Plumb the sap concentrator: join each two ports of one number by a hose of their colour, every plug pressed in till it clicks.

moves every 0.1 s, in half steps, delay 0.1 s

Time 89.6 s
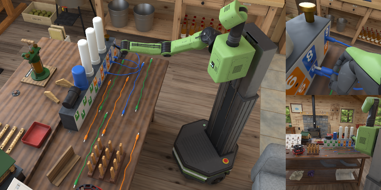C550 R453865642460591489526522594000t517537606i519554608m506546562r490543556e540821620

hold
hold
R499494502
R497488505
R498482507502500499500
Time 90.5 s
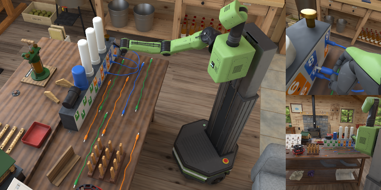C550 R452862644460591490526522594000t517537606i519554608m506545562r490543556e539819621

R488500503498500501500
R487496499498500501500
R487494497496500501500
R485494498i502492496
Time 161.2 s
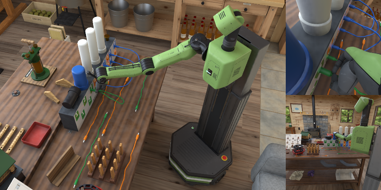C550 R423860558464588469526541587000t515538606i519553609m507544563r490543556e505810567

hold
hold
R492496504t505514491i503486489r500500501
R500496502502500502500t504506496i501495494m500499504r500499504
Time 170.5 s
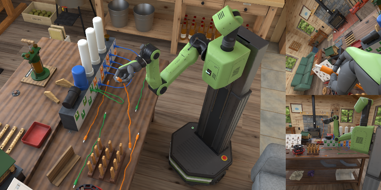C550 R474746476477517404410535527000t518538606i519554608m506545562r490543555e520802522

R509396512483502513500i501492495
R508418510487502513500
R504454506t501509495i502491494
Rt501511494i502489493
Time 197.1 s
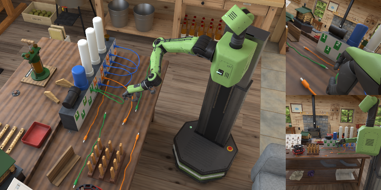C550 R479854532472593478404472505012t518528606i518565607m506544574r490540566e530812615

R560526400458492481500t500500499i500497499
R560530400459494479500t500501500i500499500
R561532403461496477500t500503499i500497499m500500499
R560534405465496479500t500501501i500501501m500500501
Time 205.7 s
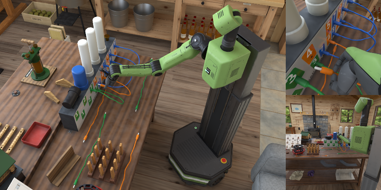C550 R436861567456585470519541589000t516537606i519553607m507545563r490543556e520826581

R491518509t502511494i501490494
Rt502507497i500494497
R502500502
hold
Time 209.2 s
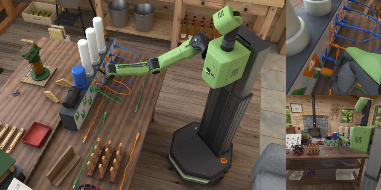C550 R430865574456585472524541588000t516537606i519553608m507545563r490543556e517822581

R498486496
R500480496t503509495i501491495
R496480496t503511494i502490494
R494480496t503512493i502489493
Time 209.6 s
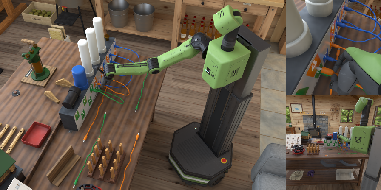C550 R430864573456585472524541588000t515537606i519554608m507545563r490543556e516821580

R492480497498500502500t504514492i503487492
R488484499t504515491i503486491
R484488503t504516491i503485490
R486492505
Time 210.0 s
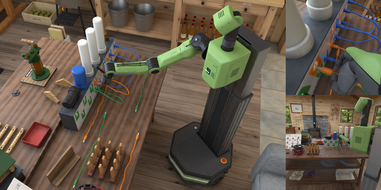C550 R429861572456585472524542587000t516538606i519554608m507545563r490543556e516820580

hold
R492494503
hold
hold
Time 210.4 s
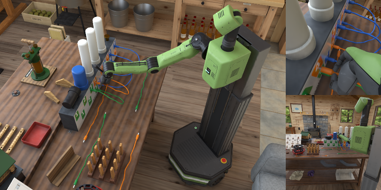C550 R428861573456585472524542587000t516538606i519554608m507545563r490543556e515819580

hold
R486494501
R480494499498500502500
R476494498496500504500
R476498498
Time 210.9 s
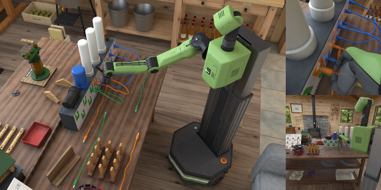C550 R428861573456585471525542587000t516538606i519555608m507545563r490543556e514818579

R476500504
R477498510
R477496510
R476494506t504515492
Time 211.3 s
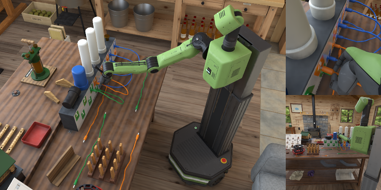C550 R427861572455584471525543587000t515538605i519555608m507545563r490543556e514817579

hold
R482494503
hold
hold
R492494503500498500500t504513493i503486492m500500501r500500501
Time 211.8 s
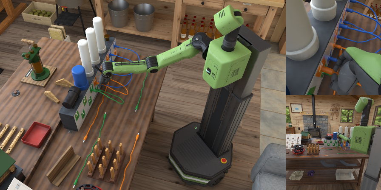C550 R426861573455584471525543587000t515538605i519555608m507545563r490543556e513817579

R502494502502498500500t503504497i501495496m500499505r500499504
R506496502t502495500i499505499m500499509r500498508
R508496499t502491502i499509500m500498509r500499507
R510496499t501491502i499510500m500500503r500499506
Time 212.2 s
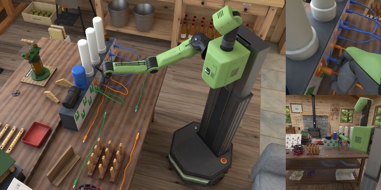C550 R427861573455585471524543587000t517536606i518557607m507544569r490541561e514818580

R510494499502500500500t500494501i499506501m499500502r500499504
R510488503t500499499i500502500m499501502
R511474507504498500500i500499500
R510452505m500500502
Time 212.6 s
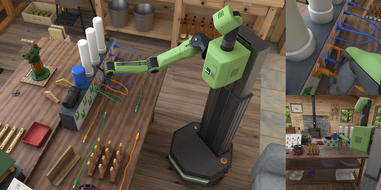C550 R429858573455585472524541588010t517530606i518565608m506544573r490540566e516820581

R508434501504494504500
R502440494507480512500
R497460488509464519500
R497482486514456521500
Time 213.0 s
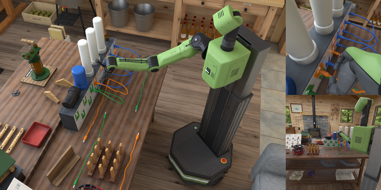C550 R430847573453583470509538592009t518530606i518564608m506543574r490540566e517821585

R501492484515454519500
R509502481517454517500
R515506481519454513500
R525512482521454511500
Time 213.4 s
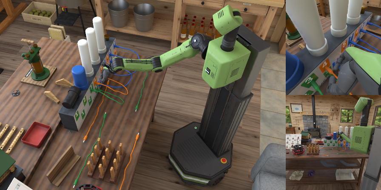C550 R431846570453581465478528594009t518530606i518564608m506543574r490540566e522826589

R531514482523454508500
R543518483524456506500
R551518482524456506500
R561520482526456504500
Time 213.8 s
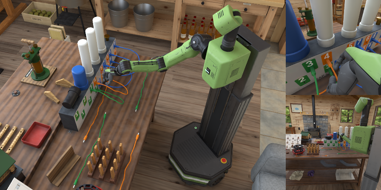C550 R440850566461585465445508583009t518530606i518564608m506543574r490540566e533834597

R567522481526458502500
R573520483522462500500
R569518487518470501500
R545512491510482499500
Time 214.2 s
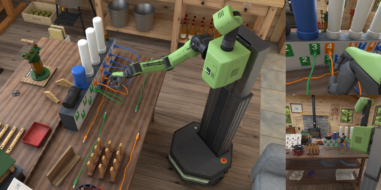C550 R454853563468590470425495566009t518530606i518564608m506543574r490540566e543838605

R518506495
hold
hold
R500500498500500500500
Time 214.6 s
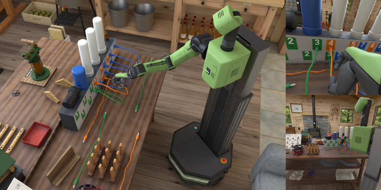C550 R456854563469591471423494563009t518530606i518564608m506543574r490540566e545838606

hold
B504500503
B515500512
B531501525
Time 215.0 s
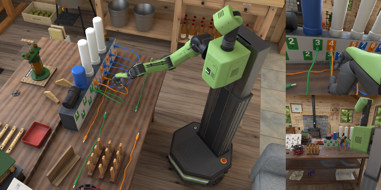C550 R456854562469590470422494563009t518530606i518564608m506543574r490540566e544838606

B546501536
B555502542
R494502494 B558502545
R500498498 B556502545
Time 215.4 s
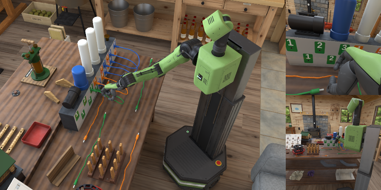C550 R439855533473591467416495554009t518530606i518564608m506543574r490540566e526839589

B548502537
B535501527
B518500514
R507496507
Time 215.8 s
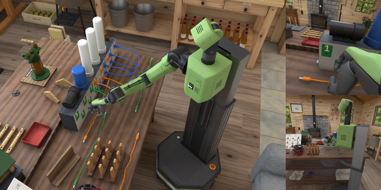C550 R426855505477591465411495546009t518530606i518564608m506543574r490540566e505839567

hold
hold
hold
hold
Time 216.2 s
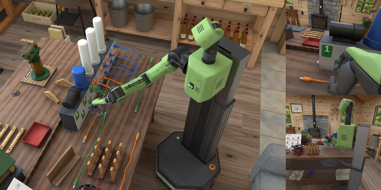C550 R427854506476591465411494546009t518530606i518564608m506543574r490540566e504838566

R498500500
hold
hold
hold
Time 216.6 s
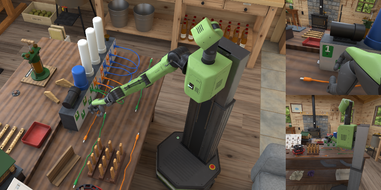C550 R427854506476591465411494546009t518530606i518564608m506543574r490540566e504838566

R474516484501490504500
R450532471505478507500
R437552459507470509500
R440566455508468511500
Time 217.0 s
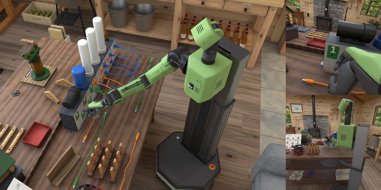C550 R419860500477591465407490534009t518530606i518564608m506543574r490540566e503839561

R457572464507474507500
R475566476504484501500
R488554488503496496500
R495542495501502494500
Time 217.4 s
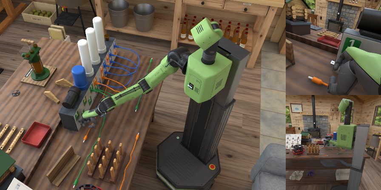C550 R413872495480592465403487522009t518530606i518564608m506543574r490540566e503840555

R498524500501502494500
hold
hold
hold
hold
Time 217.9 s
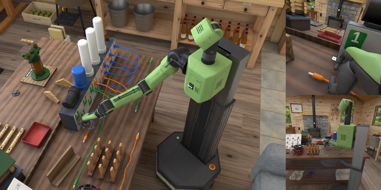C550 R412877495482592466403490523009t518530606i518564608m506543574r490540566e503841552

R495518481495502495500
R491536464491504491500
R491544464493504489500
R495540477497504490500
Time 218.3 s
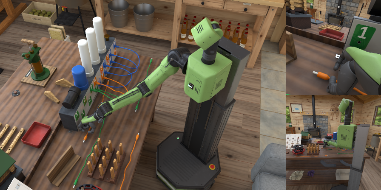C550 R411881490486592463403495525009t518530606i518564608m506543574r490540566e502841548

R497534490499504492500
R500526498499502494500
R500514500
R500506500500500498500
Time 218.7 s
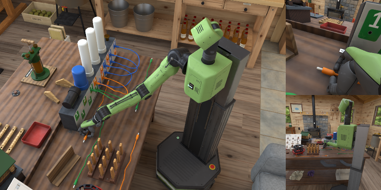C550 R411888488490592462404500527009t518530606i518564608m506543574r490540566e501840542

hold
Rt500500501
Rt500503501i500496501
Rt500504500
Rt500504500i501495500
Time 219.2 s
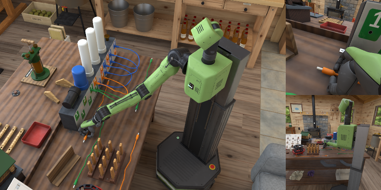C550 R411887488490592462404500527007t518531606i518563608m506543574r490540566e501840542

Rt500503500i501495500
Rt500502500i501495500
Rt500499500i500499500
Rt500503498i500495497m500500499r500500498
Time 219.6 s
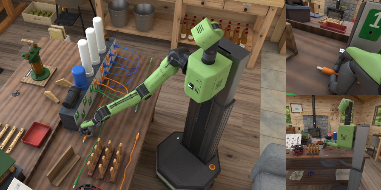C550 R411887488490592462404500527002t518534607i519558608m506543574r490540566e501840542

Rt501509495i502490494m500500497r500500497
R505502497t502514492i503487492
R513486480495496503500t501511494i502491494m500500497r500500497
R522464461491492507500t501510496i502491496m500500497r500500497
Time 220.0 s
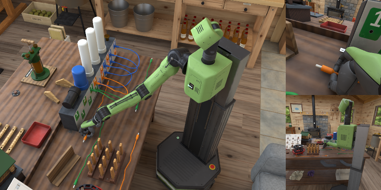C550 R411888488490592462404501526000t518537604i519554605m506543571r490540564e501840542

R526430457490490515500t500504499i501496500m500500497
R525402469491488521500t500505499i500495499m500500497r500500497
R520384491496486526500t500507496i498493497m500500497
R513378506500488528500t501510495i500491495m500500497r500501497
